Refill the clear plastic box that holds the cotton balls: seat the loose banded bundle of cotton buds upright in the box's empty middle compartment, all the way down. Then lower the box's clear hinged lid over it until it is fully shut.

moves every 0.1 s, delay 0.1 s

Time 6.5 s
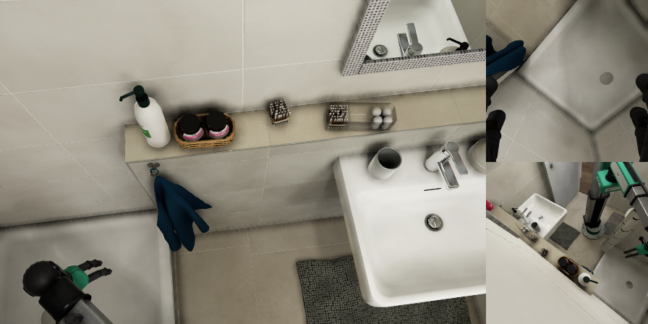C567 R393787275500600500439500421126t518426647i518574647m482574647r482426647e412726260

hold
R503500502501503502500
R507500505503507504500
R516499511506515508500
R525496518509523514500
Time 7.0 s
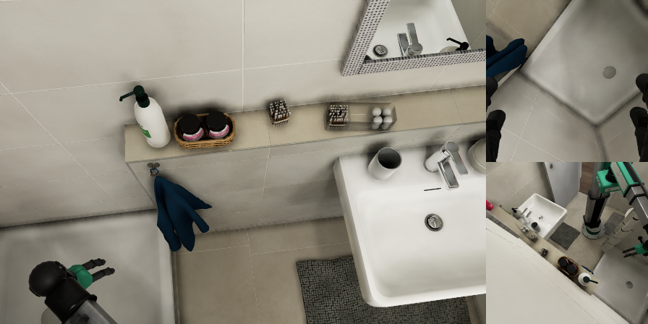C567 R396787278494600505430499429126t518426647i518574647m482574647r482426647e419726259

R534491524511531521500
R540485527512536526500
R542478528511537529500
R542473529509536531500
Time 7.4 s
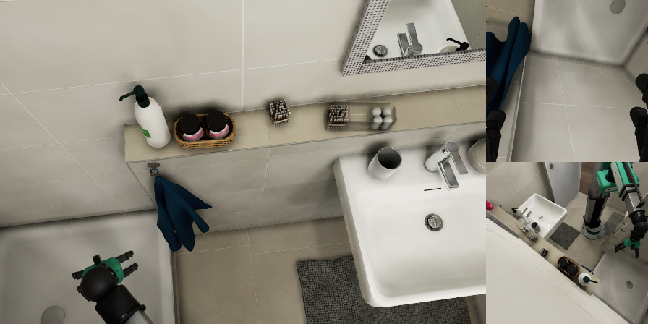C567 R412780291467589531407476471126t518426647i518574647m482574647r482426647e449726253

R541468528507534533500
R540464527507531534500t500501500i500499500m500499500r500501500
R540463527505528533500t500509500i500491500m500491500r500509500
R540465529502525532500t500512500i500488500m500488500r500512500
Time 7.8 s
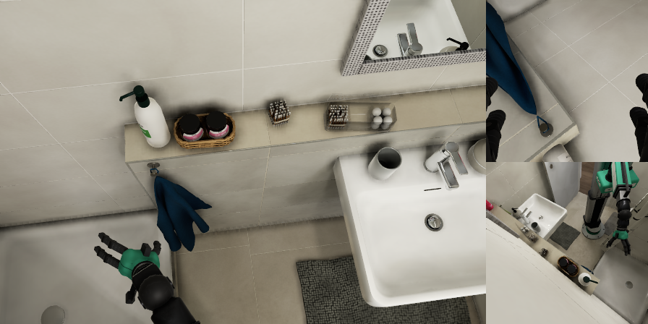C567 R429765304450564558426433510126t518429647i518571647m482571647r482429647e474726247

R541472532498523529500t500511500i500489500m500489500r500511500
R543481535495521525500t500508499i500490499m500490499r500510499
R544488537492520522500t500506500i500489500m500489500r500511500
R545493539490520521500t500505500i500491500m500491500r500509500
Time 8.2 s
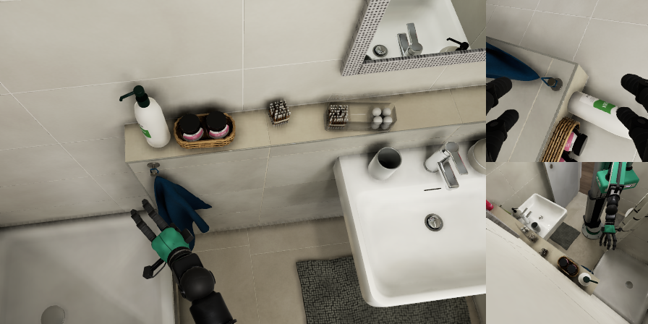C567 R446756317448549570460414532101t518441647i518558647m482558647r482442647e487726250

R546495540489520520500t500506500i500495500m500495500r500505500
R546496540489519520500t500501500i500499500m500499500r500501500
R546497540490518521500t500506501i500484500m500484500r500516500
R546497540491518521500t500501500i500499500m500499500r500501500
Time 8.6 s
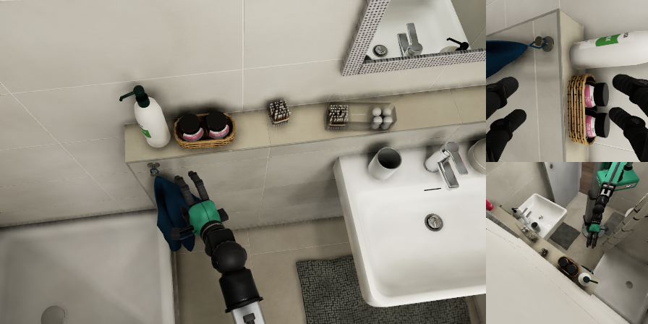C567 R469754337455546577506416554086t518446647i518549647m482549647r482451647e504725266

R546497539491518521500t500508500i500490500m500490500r500510500
R546496539491518522500t500501499i500507499m500507499r500493499
R547496540491517522500
R546497540492516522500i500507500m500507500r500493500
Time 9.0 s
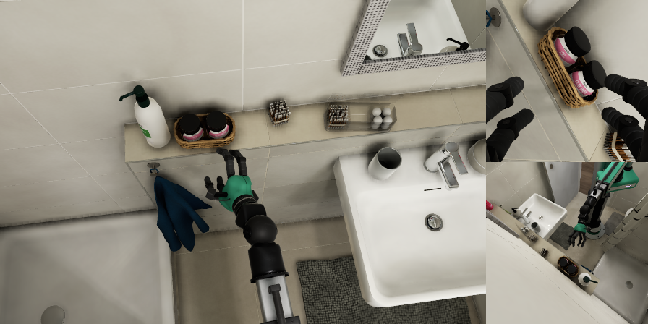C567 R487752353460543581543431558078t518451647i518545647m482545647r482455647e514726276

R546496540492516522500t500499500
R546496539492516522500
R547497540492515523500
R546497540493515524500
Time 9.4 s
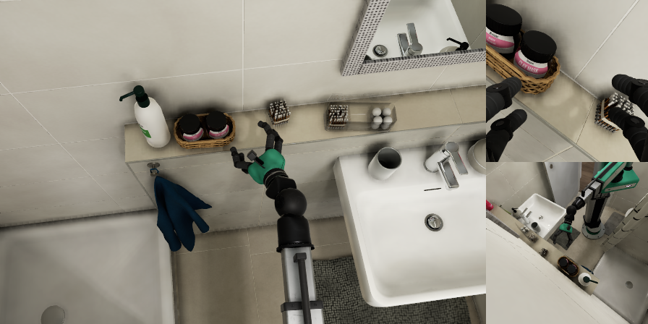C567 R511751373466541585579464550085t518450646i518551647m482551647r482449647e532725296

R543498537494515522500
R538498533494513520500
R529498525495510516500
R518499516496506511500
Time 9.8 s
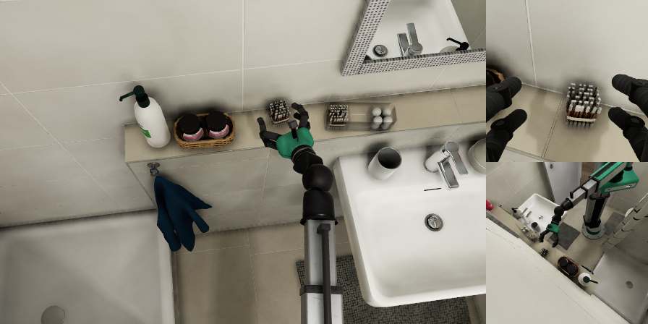C567 R527750388470539587594495535085t518450646i518551647m482551647r482449647e544726309

R509500508498503505500
hold
R500500500500501500500
hold
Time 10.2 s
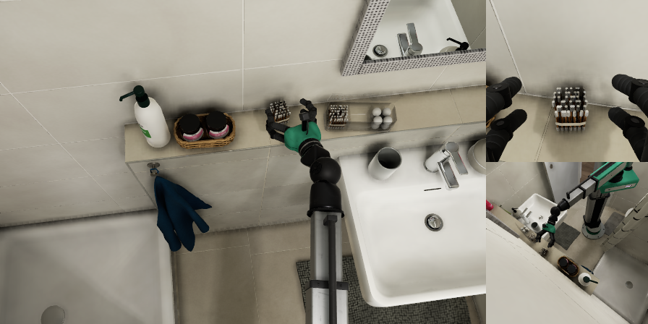C567 R530750390471539587595500532085t518450646i518551647m482551647r482449647e546726311

Rt500503500
R499503504498500499500t500507500i500496500m500496500r500504500
R498508509496500499500t500506500
R497513516493500498500t500503500i500496500m500496500r500504500
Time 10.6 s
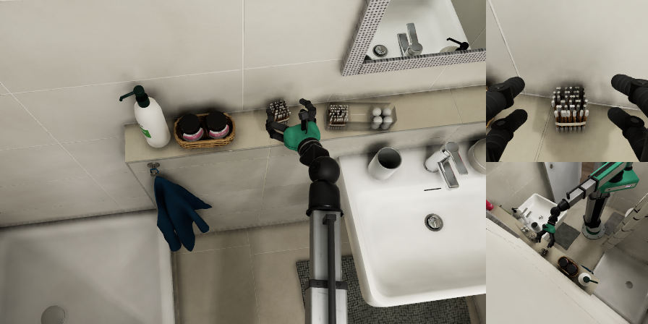C567 R529752392471542586595500532077t518455646i518548647m482548647r482452647e546726314

R496518521490500497500i500495500m500496500r500504500
R496519521490500496500m500495500r500505500
R496516517491500497500t500497500i500499500m500499500r500501500
R497512511493500498500t500508500i500486499m500485499r500515499
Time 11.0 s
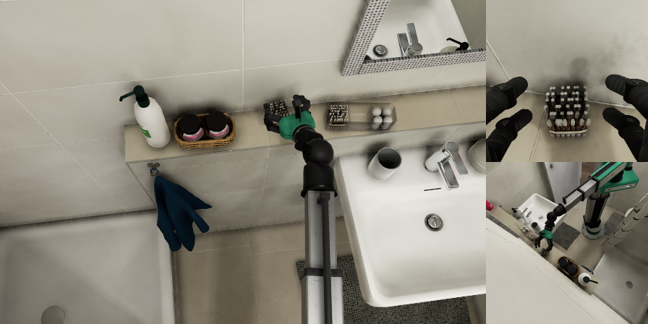C567 R528759400473555579595500532073t518455647i518544647m482544647r482456647e543726326

R498508508495500498500t500501500i500499500m500499500r500501500
R498505505t500512499i500485498m500485498r500515498
Rt500498500i500505500m500505500r500495500
R500501500499500500500t500498500m500505500r500495500
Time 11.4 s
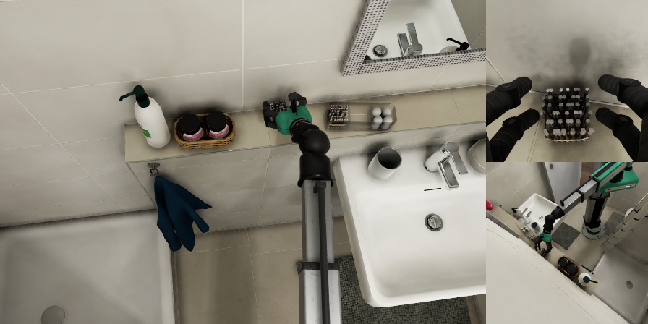C567 R527762402474559577595500532056t518463646i518534646m482534646r482466646e542726330

hold
Rt500501500i500499500m500499500r500501500
Rt500510500i500489500m500489500r500510500
Rt500505500i500493500m500493500r500507500
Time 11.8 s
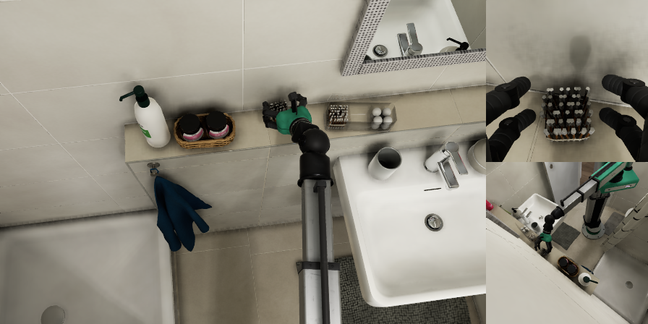C567 R527762402474559576595500532061t518461647i518538647m482538647r482462647e542726330

Rt500516497i500478495m500478495r500523495
Rt500505500i500496500m500496500r500504500
Rt500501500i500498500m500497500r500503500
Rt500508498i500488497m500481495r500519495
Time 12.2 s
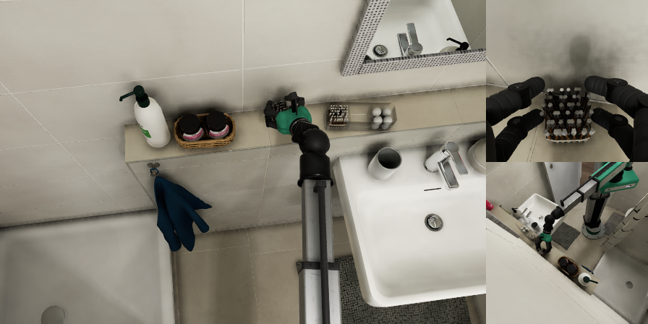C567 R527762402474559576595500532041t518471646i518527646m482533646r482467647e542726330

R500497499502500500500t500500501i500503501m500497500r500503500
R501493497504500501500t500499501m500497500r500503500
R504486494507501503500
R509479491511501504500m500496500r500504500
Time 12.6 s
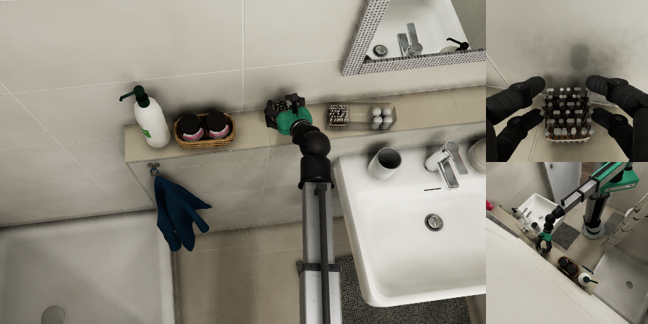C567 R528759401474554580595500531042t518471646i518529646m482533647r482467647e543726327

R518477488512502504500m500495500r500505500
R528477487512504503500
R534478486511505503500r500506499
R536479486510505503500m500494499
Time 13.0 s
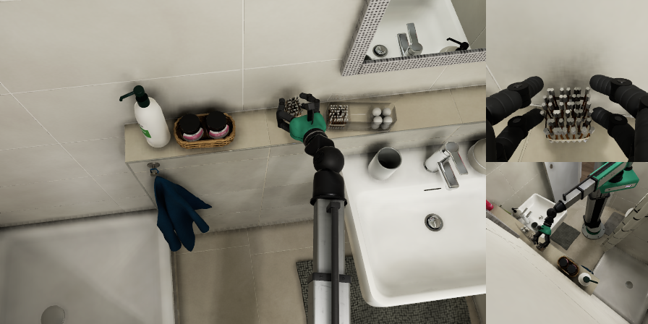C567 R539749396476537590596500526043t518471647i518530647m482532647r482468647e552726316

R537482488509506502500r500507499
R539485491507507501500m500493499
R540490494505506501500r500507499
R543495498502507500500m500492499
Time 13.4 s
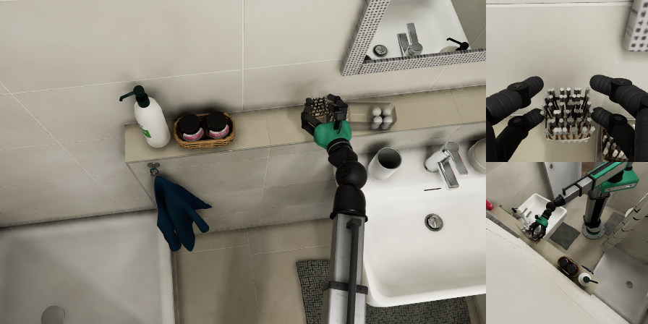C567 R556742391483527595598500518043t518471647i518530647m482532647r482468647e562726308

R544498501501507500500m500492498r500508498
R543499502500507500500
R543500502500507500500m500491498
R541500502500507500500r500509498
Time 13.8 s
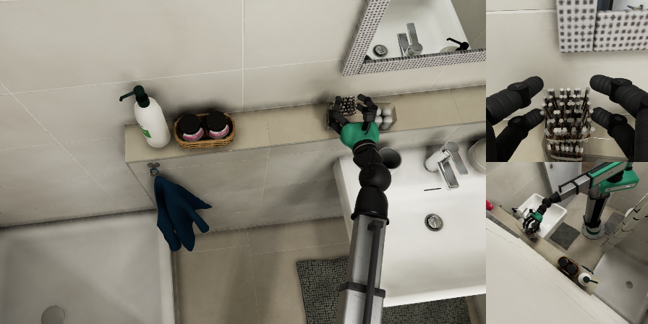C567 R576742392493526596600500507043t518471647i518530647m482532647r482468647e574726309

R534500502500506500500
R523500501500504500500m500490498
R512500500r500510498
R504500500500501500500m500489498
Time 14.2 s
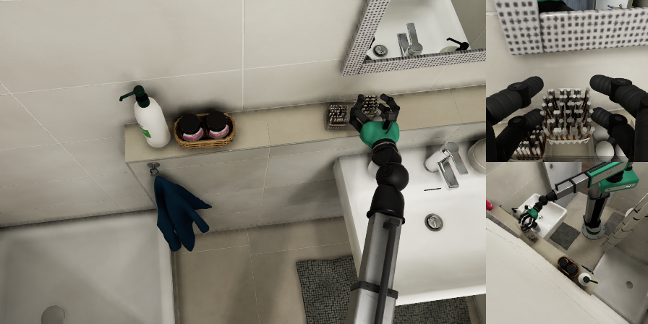C567 R587742393499526597600500501043t518471647i518530647m482532647r482468647e581726309

hold
R499500500r500511498
Rm500488498
R499502501499501500500
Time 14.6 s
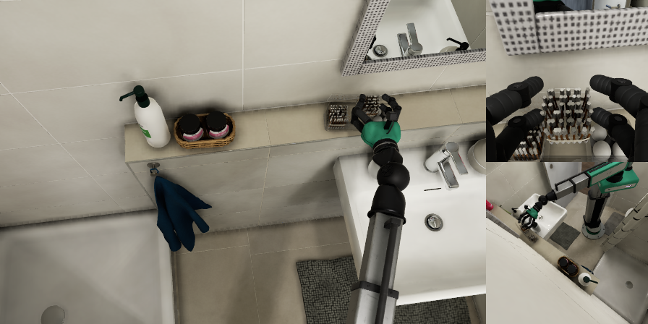C567 R587742393499526597600500501043t518471647i518530647m482532647r482468647e581726309

R499504502498501500500r500512498
R499508503496501500500m500488497
R500513505493501500500m500487497
R499517507491501500500r500513498
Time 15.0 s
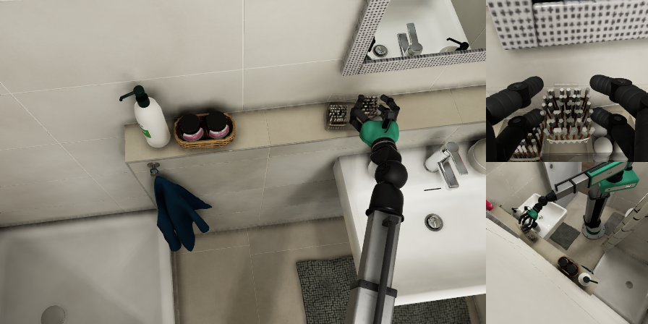C567 R587744394501530595600500499043t518471647i518530647m482532647r482468647e580726310

R500519508490500500500
R500520507489500500500m500487497
R501519506490500500500r500514497
R500514505492500500500m500486497
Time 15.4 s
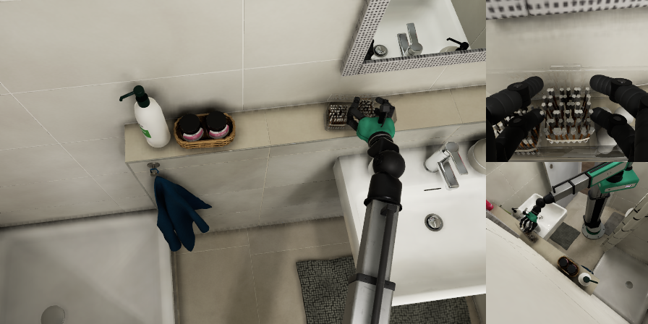C567 R587754397501546589600500499043t518471647i518530647m482531647r482468647e580726318

R500509503495500500500t500499500i500501500m500487497
R500505501497500500500t500490500i500511500m500496498r500505498
Rt500489500i500512500m500500499r500501498
Rt500491500m500501499r500499498
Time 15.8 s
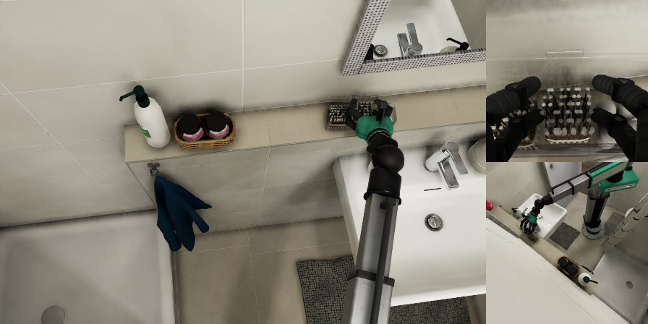C567 R587756398501550587600500499054t518465647i518535647m482532646r482468647e580726320

Ri500504500m500502499r500498499
Rm500503500r500497500
Rm500504500r500496501
Rm500506501r500494501
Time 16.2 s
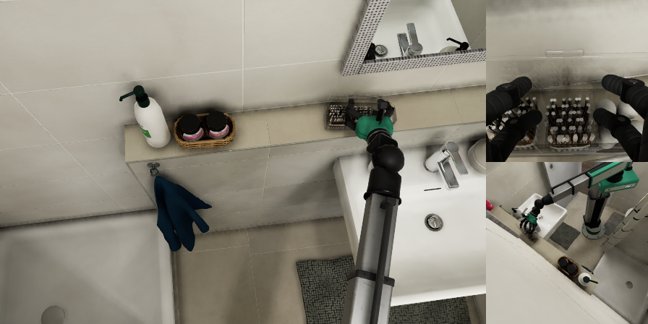C567 R587757398501550587600500499066t518459647i518541647m482535646r482465645e580726320

Rm500505501r500495501
hold
Rm500502500r500498500
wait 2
R500495497503500500500
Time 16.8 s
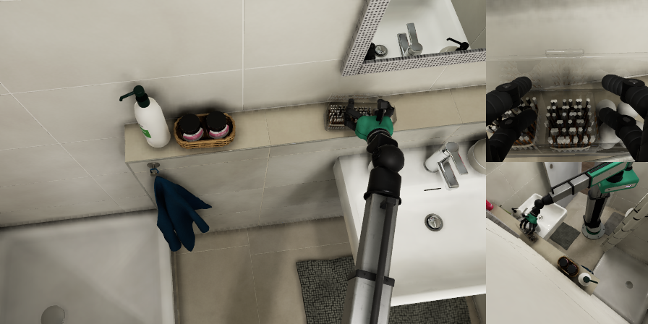C567 R587756398501550587600500499066t518459647i518541647m482541646r482459646e580726320

R498488493506500500500
R491480490510500500500
R484475490513500500500
R483477492512500500500
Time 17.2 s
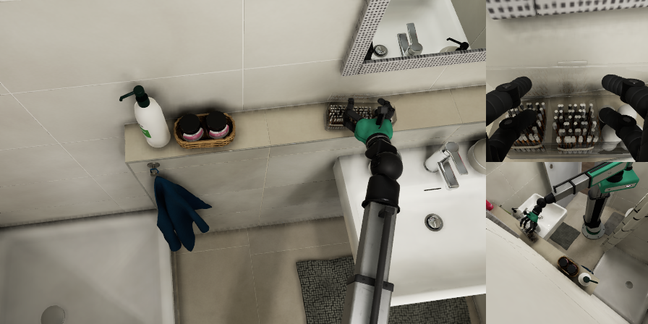C567 R583748394501537593600500499066t518459647i518541647m482541646r482459646e576725313

R486483494510500500500
R492490498
hold
R500499500
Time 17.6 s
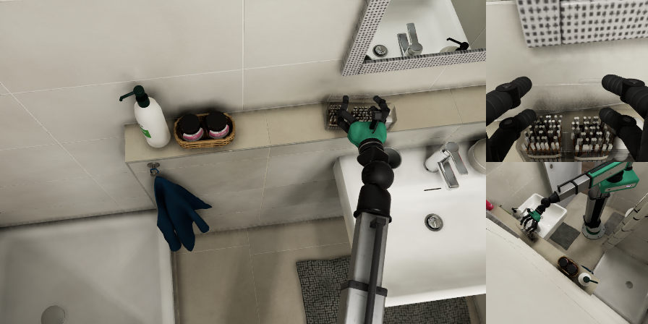C567 R579743393501529596600500499066t518459647i518541647m482541646r482459646e573726310

hold
hold
Rt500512503i500495503m500495503r500505503
Rt500535504i500486507m500486507r500514507
Rt500556498i500475508m500475509r500525509
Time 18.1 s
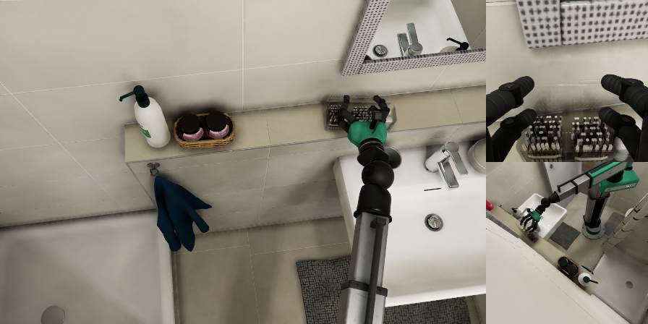C567 R579743393501529596600500499049t518472650i518538650m482537650r482463650e573725310

Rt500566483i500474506m500474506r500526506
Rr500519502
Rt500524486i500489500m500489500r500510500
Rt500517489i500485499m500493499r500506499
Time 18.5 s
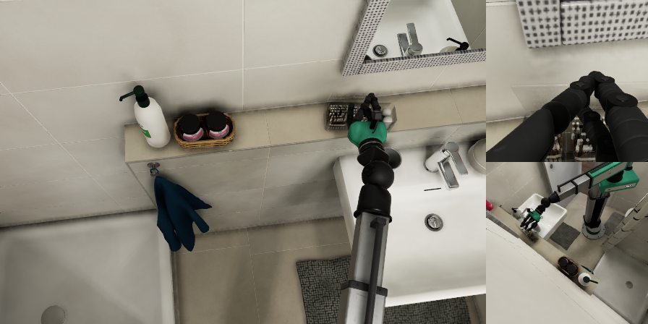C567 R579743393501529596600500499000t518521645i518530658m482515656r482486656e573725310

Rt498511492i500480496m500494496r500506497
Rt493500497i500472484m500492485r500508485
Rt486486500i500474465m500496467r500504467
Rt485480501i500484455m500504459r500497459
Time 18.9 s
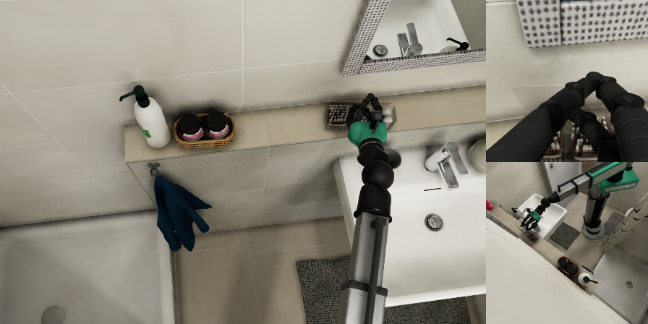C567 R579743393501529596600500499000t515518645i518525654m482506648r482494648e573725310

Rt489482501i500489463m500505467r500495466
Rt496492500m500505482r500496484
Rt498496500i500505497m500504495r500496497
Rt499499500i500502497m500502498r500498497
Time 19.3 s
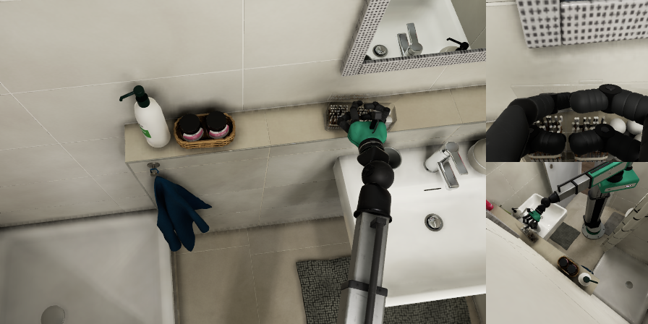C567 R579743393501529596600500499000t501500645i518511613m482510609r482490611e573725310

R500500501i500501496r500499497
R500498506501500500500t500501500
R500496513502500500500i500500498
R501497519502500500500t500502500i500499499
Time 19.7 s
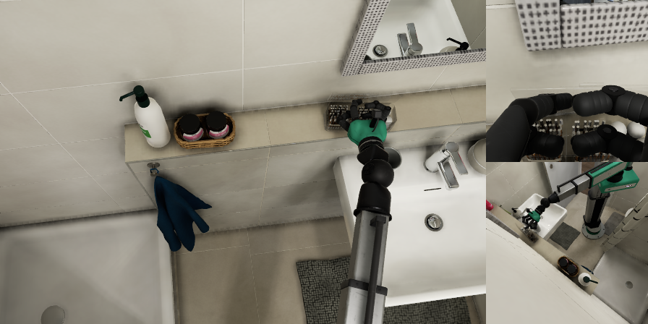C567 R579743395501528596600500499000t500500646i518512609m482511609r482489608e573725311

R501498521t500500501
R500500520
R500502516499500500500
R500505509498500500500
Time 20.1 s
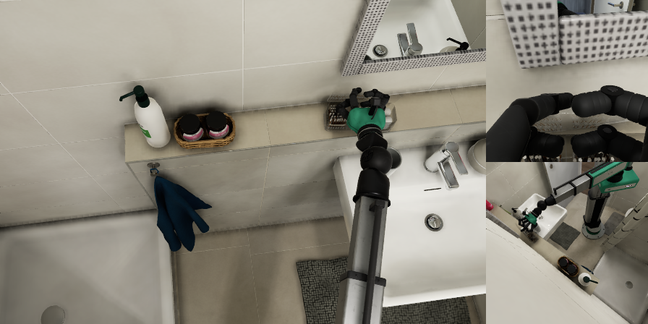C567 R580743404501528596600500499000t500500647i518511609m482511609r482489608e573725321

R500507503497500500500
R500507499497500500500
R500507496497500500500
R500506493498500500500
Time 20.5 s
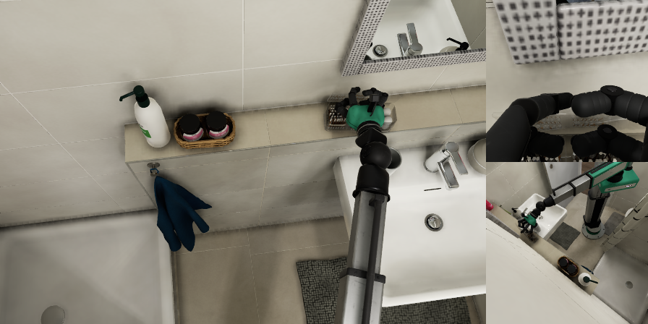C567 R580745404501533595600500499000t500500647i518511609m482511609r482489608e573725322

R499505491498500500500
R499505490497500500500
R500504490497500500500
R500506489497500500500
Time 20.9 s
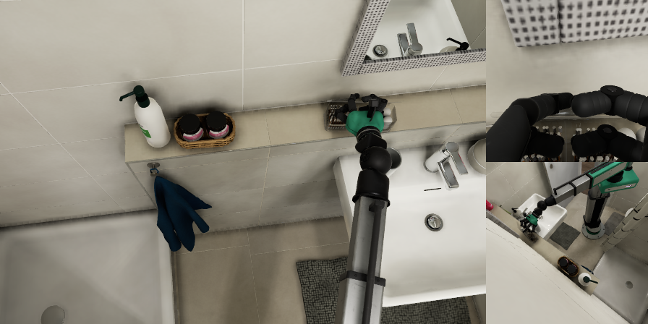C567 R580748400501536593600500499000t500500647i518511609m482511609r482489608e573726318

R500509488495500500500
R500511488494500500500
R500512490494500500500
R500512492494500500500
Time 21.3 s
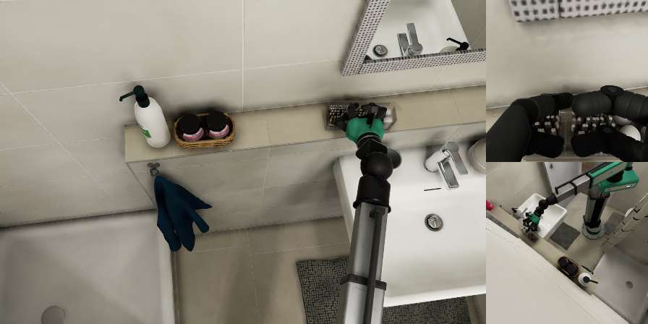C567 R579752395501543590600500499000t500500647i518511609m482511609r482489608e573726315

R500512494494500500500
R500510496495500500500
R500507498496500500500
R500505499497500500500
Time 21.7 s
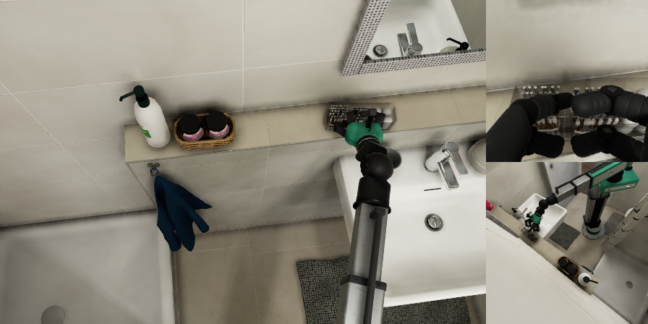C567 R579756393501550587600500499000t500500647i518511609m482511609r482489608e573726315

R500504499498500500500
R500504499498500500500
R500504500498500500500
R500503500
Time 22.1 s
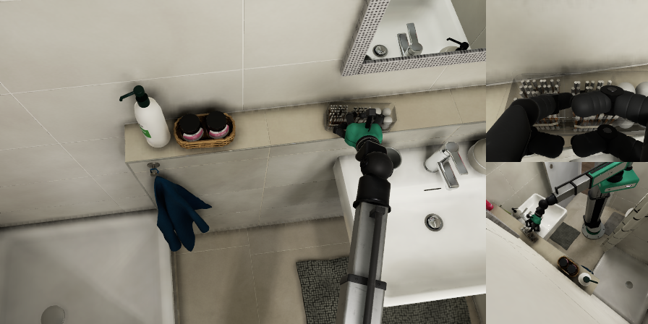C567 R579758392501553585600500499000t500500647i518511609m482511609r482489608e573726315

R500503500499500500500
R500503500499500500500
R500502501499500500500
hold
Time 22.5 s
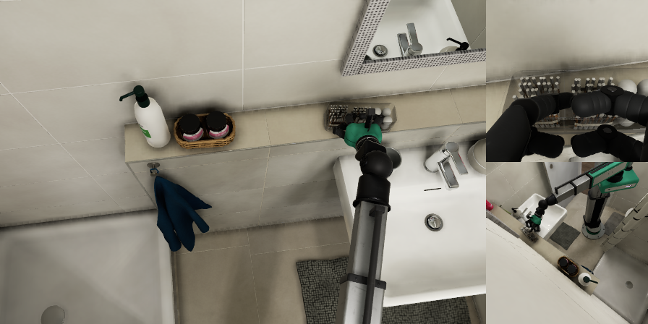C567 R579759392501554584600500499000t501500647i518511609m482511609r482489608e573726316

hold
R501498499501500500500t499500500
R501493496504500500500
R500486488507500500500t499500500
R499482478509500500500
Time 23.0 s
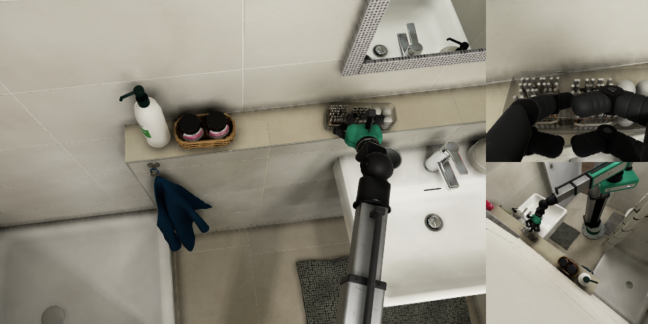C567 R579757391501550586600500499000t500500647i518511609m482511609r482489608e573726312

R499482468510500500500
R499484461509500500500
R499486458508500500500
R499488461507500500500
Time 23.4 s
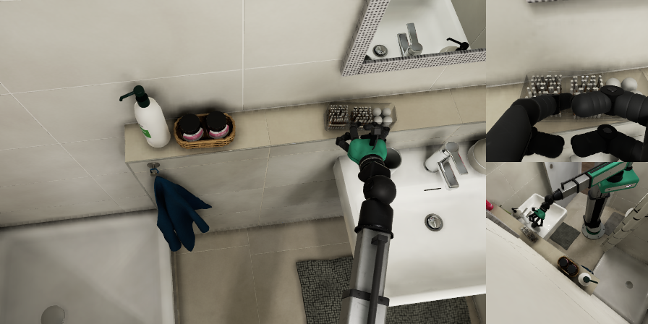C567 R579749376501539592600500499000t500500647i518511609m482511609r482489608e572725293

R500491471505500500500
R500494482504500500500
R500497492
hold
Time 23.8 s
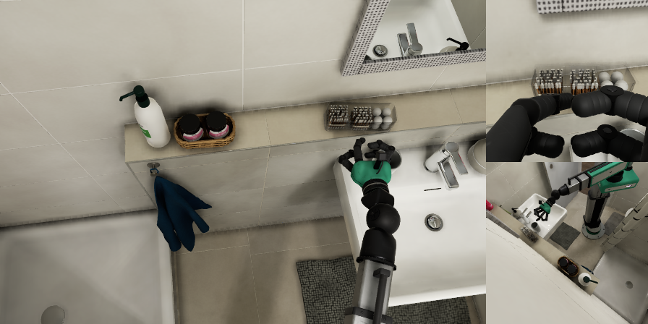C567 R579746365501532595600500499000t500500647i518511609m482511609r482489608e571726283

hold
hold
Rt500499500
Rt503489504i500503511m500503511r500497511
Rt508467508i500520531m500520531r500480531
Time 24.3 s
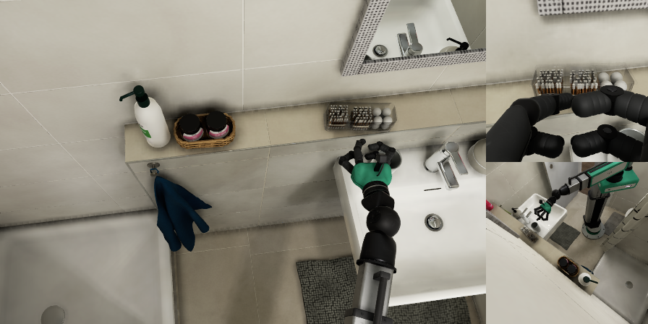C567 R579745365501532595600500499000t500499647i518511609m482511609r482489609e572726282

Rt512445504i500546537m500546537r500454537
Rt513444497i500555525m500555525r500445525
Rt509459493i500540509m500540509r500460509
Rt506478494i500522499m500522499r500478500
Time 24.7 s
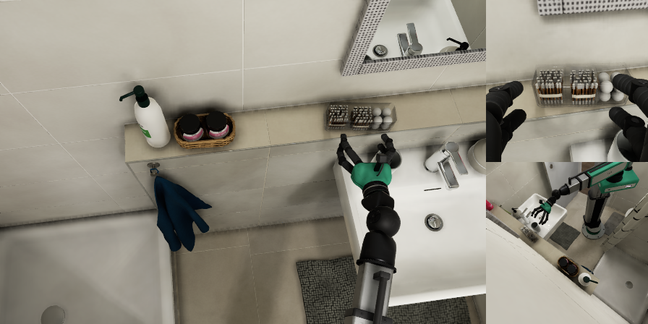C567 R579745365501532595600500499104t513441651i518560648m482560648r482440648e572726282

Rt504491497r500491499
Ri500504499m500504499
hold
hold
